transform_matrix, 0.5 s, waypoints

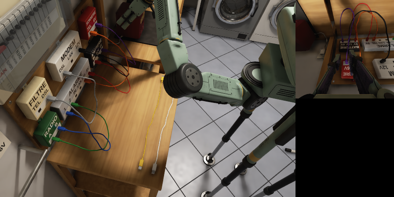R 785 -136 344, 58 -4 -81, 7 100 0, 23. Base. Camera 540 638 873, 9 -60 -79, -97 -22 6
matrix: -0.809 0.071 0.584 0.785 0.058 0.997 -0.041 -0.136 -0.585 0.001 -0.811 0.344; gripper: 0.023
base: 0.000 0.000 0.000

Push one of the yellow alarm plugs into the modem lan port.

matrix: -0.639 0.619 0.456 0.681 0.508 0.785 -0.354 -0.140 -0.577 0.005 -0.816 0.248
